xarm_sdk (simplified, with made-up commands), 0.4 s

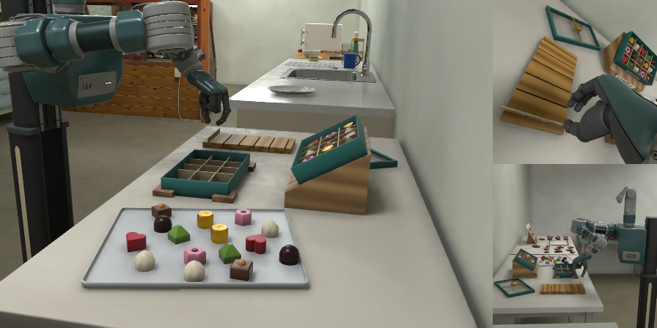R 324 234 78, 0 -1 -100, 100 7 0, 20, tips 15 29 124, 24 64 125, 6 64 125, -10 41 66, -21 39 60. Base. Camera 992 -927 352, -42 86 -29, 90 44 3
arm.set_servo_cartesian([324.0, 233.5, 77.7, 179.8, 0.3, 93.8])
arm.set_gripper_position(178)
arm.move_thumb(15.2, 29.2, 124.4)
arm.move_index(23.7, 64.1, 125.5)
arm.move_middle(6.5, 64.5, 125.2)
arm.move_ring(-9.6, 40.5, 66.0)
arm.move_little(-21.2, 39.0, 59.5)
base.move(0.0, 0.0, 0.0)

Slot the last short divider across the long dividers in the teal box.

arm.set_servo_cartesian([304.9, 271.4, 61.5, 179.6, -0.2, 104.6])
arm.set_gripper_position(181)
arm.move_thumb(15.4, 28.5, 124.3)
arm.move_index(23.7, 64.9, 125.4)
arm.move_middle(6.4, 64.5, 125.2)
arm.move_ring(-9.6, 40.5, 66.2)
arm.move_little(-21.0, 39.1, 59.6)
